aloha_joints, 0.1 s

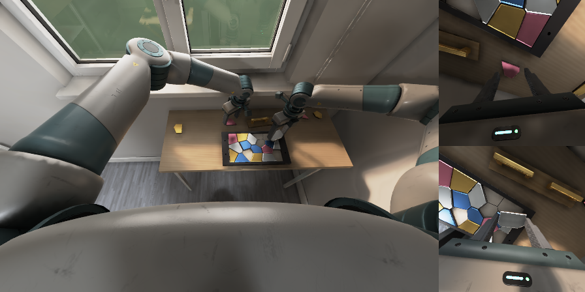R joints 78 55 -104 113 -107 71 40, 517 -307 64, 0 0 -100, 38 -93 0, 75. L joints 85 -4 -118 73 -99 67 -63, 636 -78 45, 17 12 -98, -56 83 0, 70. Torso joints 794. Base. Camera 121 -4 699, 47 -1 -88, -2 -100 0
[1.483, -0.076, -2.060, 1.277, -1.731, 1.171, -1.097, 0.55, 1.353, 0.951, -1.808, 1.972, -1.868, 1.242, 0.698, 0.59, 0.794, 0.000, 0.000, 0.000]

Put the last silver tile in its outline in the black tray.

[1.483, -0.077, -2.060, 1.277, -1.731, 1.171, -1.097, 0.55, 1.320, 0.907, -1.764, 1.926, -1.869, 1.262, 1.027, 0.51, 0.794, 0.000, 0.000, 0.000]
